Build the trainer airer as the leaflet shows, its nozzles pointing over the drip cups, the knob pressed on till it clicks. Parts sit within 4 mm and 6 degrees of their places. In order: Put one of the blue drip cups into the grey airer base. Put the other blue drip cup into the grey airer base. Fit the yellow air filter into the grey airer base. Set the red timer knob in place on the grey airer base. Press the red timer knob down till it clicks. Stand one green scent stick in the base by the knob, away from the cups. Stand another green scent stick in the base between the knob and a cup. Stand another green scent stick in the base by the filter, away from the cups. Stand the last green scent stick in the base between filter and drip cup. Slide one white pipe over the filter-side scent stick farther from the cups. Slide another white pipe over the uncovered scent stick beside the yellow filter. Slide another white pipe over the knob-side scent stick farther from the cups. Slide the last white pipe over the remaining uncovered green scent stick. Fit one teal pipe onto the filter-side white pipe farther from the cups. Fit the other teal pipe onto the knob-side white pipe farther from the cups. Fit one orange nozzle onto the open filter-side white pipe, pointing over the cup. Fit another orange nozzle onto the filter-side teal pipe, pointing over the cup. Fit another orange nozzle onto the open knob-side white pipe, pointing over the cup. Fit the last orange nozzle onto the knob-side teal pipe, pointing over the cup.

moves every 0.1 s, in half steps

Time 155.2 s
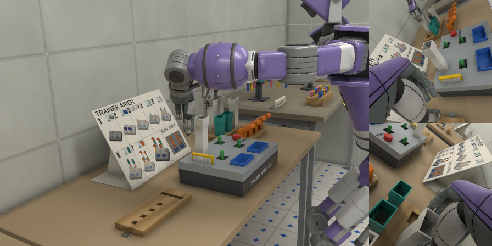C515 R529596698500600500446500416054t515512624i524581625m506581625r490540566e606555694 L499575519500600500497500400020t515471624i523436626m506436625r490460566e566526480

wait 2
Rt500505500i500495500m500495500
hold
Rt500505500i500495500m500495500
Rt500504500i500495500m500495500
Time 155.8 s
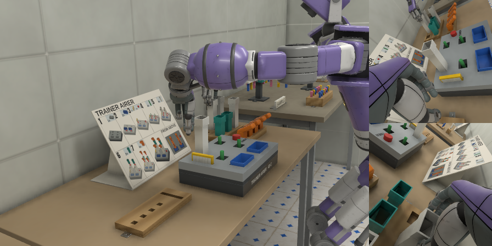C515 R529596698500600500446500416046t515516624i524576625m506577625r490540566e606555694 L499575519500600500497500400020t515471624i523436626m506436625r490460566e566526480

Rt500499500i500495500m500495500
Rt500505499i500498500m500498499
Rt501518497i499494499m500494498r500501498
Rt502530493i499490498m500490496r500500497
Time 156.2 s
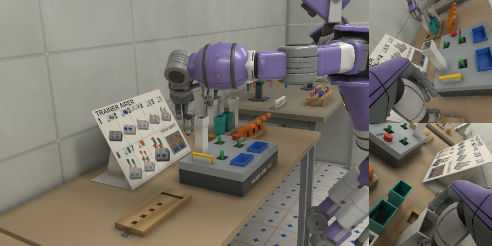C515 R529596698500600500446500416043t515518624i524575625m506575625r490541565e606555694 L499575519500600500497500400020t515471624i523436626m506436625r490460566e566526480

R500488500t503531492i499487497m500487496e501488504
R500466500i499484496m499484495r500500497
R499432498t503530492r500500497
R500402492
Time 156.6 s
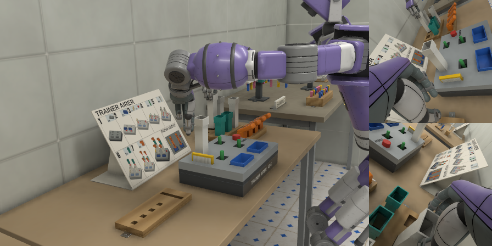C515 R529587698500600500446500416041t515518624i524574625m506574625r490540561e606552695 L499575519500600500497500400020t515471624i523436626m506436625r490460566e566526480

R503384476i498485497r500500497
R508384451497500499500
R513406422
R518430396496500499500r500501498
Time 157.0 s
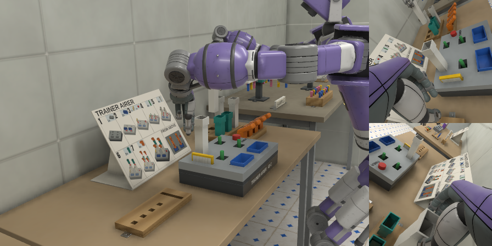C515 R530565686500600500446500416041t515518624i523574625m506574625r490540559e606546697 L499575519500600500497500400020t515471624i523436626m506436625r490460566e566526480

R521458378495500497500e512508505
R522478369493500498500
R521488368493500498500r500501499
R519492366
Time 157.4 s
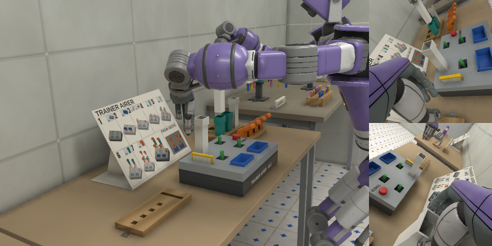C515 R535560659501600496446498416041t515518624i523574625m506574625r490542557e607549697 L499575519500600500497500400020t515471624i523436626m506436625r490460566e566526480

R513494368493500498500
R510494365r499501499
R504492367493500498500
R501490368
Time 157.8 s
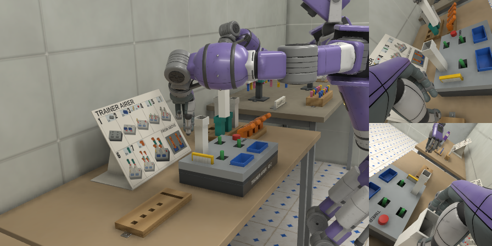C515 R536559632503600493446496416041t515518624i523574625m506574625r489543556e599552691 L499575519500600500497500400020t515471624i523436626m506436625r490460566e566526480

R494492366493498498500
R487490366
R483492371494500500500
R478490371494500500500t502531492
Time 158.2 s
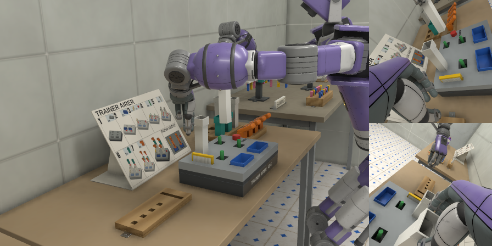C515 R534557604504599490447493416041t515518624i523574625m506574625r489543556e585553678 L499575519500600500497500400020t515471624i523436626m506436625r490460566e566526480

R475490372494500500500
R471490369496500499500e441482412
R473496372496500499500e450482413
R474500378496500499500
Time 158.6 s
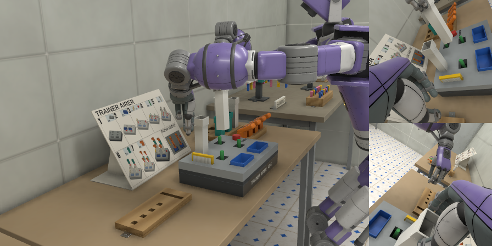C515 R528556578505599487447492416041t515518624i523574625m506574625r489543556e573550660 L499575519500600500497500400020t515471624i523436626m506436625r490460566e566526480

R479514400496500499500
R485534433
R491548465
R496552487498502501500
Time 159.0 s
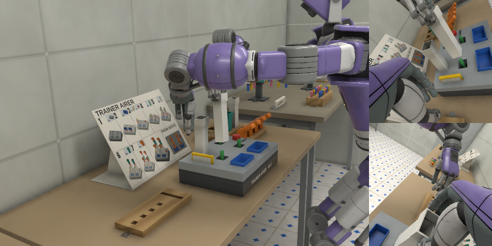C515 R526563565505599486447491416041t515518624i523574625m506574625r489543556e569551648 L499575519500600500497500400020t515471624i523436626m506436625r490460566e566526480

R497538497
hold
R500504500
hold
Rt501531491m500486496
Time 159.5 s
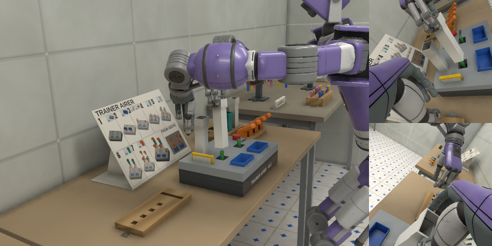C515 R525566564505599485446490416041t515518624i523574625m506574625r489543556e571554649 L499575519500600500497500400020t515471624i523436626m506436625r490460566e566526480

R499506503
R499514503500498500500
R500524500
R499530498499498498500
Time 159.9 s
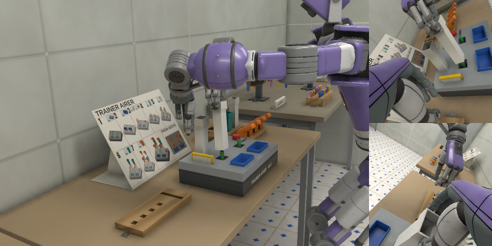C515 R525569565505599485447490416041t514519624i523574625m506575625r489543556e571556649 L499575519500600500497500400020t515471624i523436626m506436625r490460566e566526480

R499530498
R500528500
R500522500502498499500
R500516500
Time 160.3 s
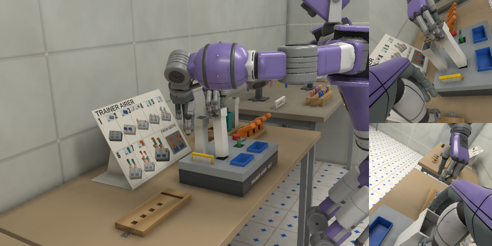C515 R525575565506599486447491415041t514519624i523574625m506575625r489543556e572559649 L499575519500600500497500400020t515471624i523436626m506436625r490460566e566526480

R498510501500500500500
R499506504
R500502506
R500500506
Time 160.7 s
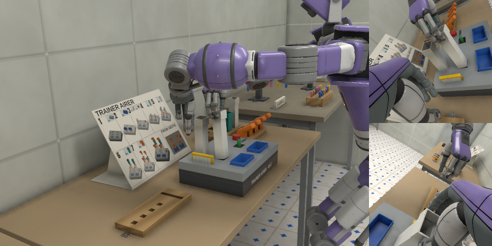C515 R525577565506599486447491415041t514519624i523574625m506575625r489543556e573560649 L499575519500600500497500400020t515471624i523436626m506436625r490460566e566526480

R499502498504500501500t504530491m500485495
R504508486509500503500
R508514472516500505500
R512518465521500508500
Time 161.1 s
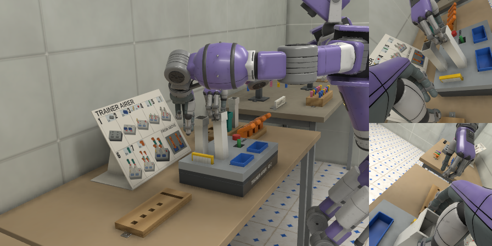C515 R526578563504600491448495415041t515519624i524575625m506575625r489543556e572559647 L499575519500600500497500400020t515471624i523436626m506436625r490460566e566526480

R511520469521500506500
R507520483
R503518497
R499514503
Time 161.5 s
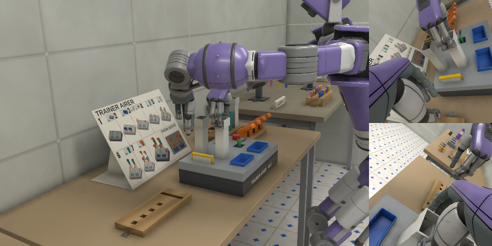C515 R527582559502600501448501415041t515519624i524575625m506575625r489543556e571558643 L499575519500600500497500400020t515471624i523436626m506436625r490460566e566526480

R500508500
hold
hold
hold
Rt501523495i499488498m500489497
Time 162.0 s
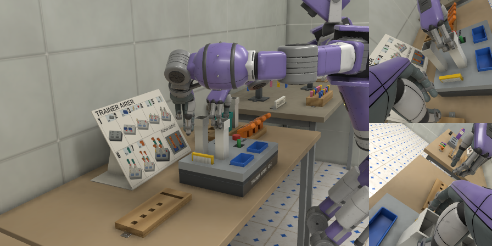C515 R527583559502600500448501415041t515518624i524575625m506575625r489543556e571559643 L499575519500600500497500400020t515471624i523436626m506436625r490460566e566526480

Rt500508499i500496499m500496499
Rt500499500i500501500m500501500
Rt500499500m500501500
Rt500499500i500502500m500502500
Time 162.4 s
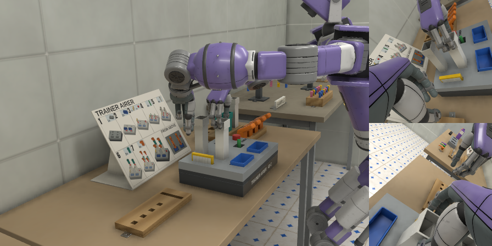C515 R527583559502600500448501415045t515516624i524576625m507576625r489543556e571559643 L499575519500600500497500400020t515471624i523436626m506436625r490460566e566526480

Rt500499500i500502500m500502500
Rt500495500i500506500m500506500r500499502
Rr500499505
Rt500497500i500503500m500503500r501497506
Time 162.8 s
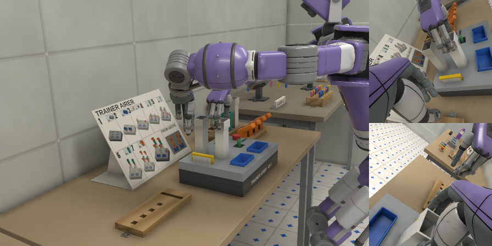C515 R527583559502600500448501415055t515512624i524581625m507582625r489542559e571559643 L499575519500600500497500400020t515471624i523436626m506436625r490460566e566526480

Rr501498507
Rt500501500
Rr500500504
R498496501
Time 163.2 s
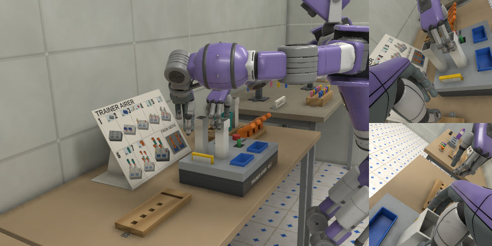C515 R527583559502600500448501415054t515512624i524582625m507582625r490540565e571559643 L499575519500600500497500400020t515471624i523436626m506436625r490460566e566526480

R500478500
R499454504
R501430525
R503420551e493458538
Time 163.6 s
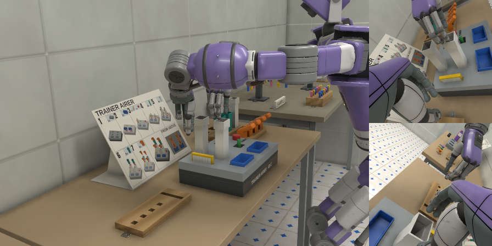C515 R527573562502600500448501415054t515512624i524582625m507582625r490540566e569555643 L499575519500600500497500400020t515471624i523436626m506436625r490460566e566526480

R507448588e509476570
R509486617500500500500
R510512631
R510516631
